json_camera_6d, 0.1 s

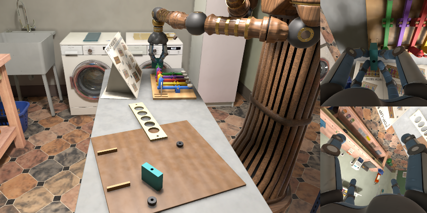R -201 -598 1126, -57 79 22, 26 43 -87, 195, tips 0 -110 179, 109 0 179, 0 109 179, -109 0 179. L -16 -309 1636, -2 89 46, 75 32 -58, 30, tips 0 26 177, 24 -1 177, 1 -24 176, -26 1 176. Base. Camera 611, 3 -89 -46
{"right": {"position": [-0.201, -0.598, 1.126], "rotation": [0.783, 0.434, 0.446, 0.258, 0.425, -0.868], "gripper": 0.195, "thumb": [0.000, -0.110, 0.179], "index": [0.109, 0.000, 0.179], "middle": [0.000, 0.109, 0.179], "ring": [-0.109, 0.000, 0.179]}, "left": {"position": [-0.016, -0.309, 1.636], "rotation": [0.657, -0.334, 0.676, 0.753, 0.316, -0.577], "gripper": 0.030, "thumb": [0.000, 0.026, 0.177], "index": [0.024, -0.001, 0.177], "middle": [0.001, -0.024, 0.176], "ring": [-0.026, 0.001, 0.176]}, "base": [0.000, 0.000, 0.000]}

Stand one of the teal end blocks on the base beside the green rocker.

{"right": {"position": [-0.201, -0.598, 1.125], "rotation": [0.782, 0.434, 0.446, 0.258, 0.426, -0.867], "gripper": 0.195, "thumb": [0.000, -0.110, 0.179], "index": [0.109, 0.000, 0.179], "middle": [0.000, 0.109, 0.179], "ring": [-0.109, 0.000, 0.179]}, "left": {"position": [-0.016, -0.286, 1.648], "rotation": [0.657, -0.333, 0.676, 0.753, 0.318, -0.575], "gripper": 0.015, "thumb": [0.000, 0.015, 0.171], "index": [0.007, 0.010, 0.168], "middle": [-0.007, -0.013, 0.171], "ring": [-0.012, -0.007, 0.169]}, "base": [0.000, 0.000, 0.000]}
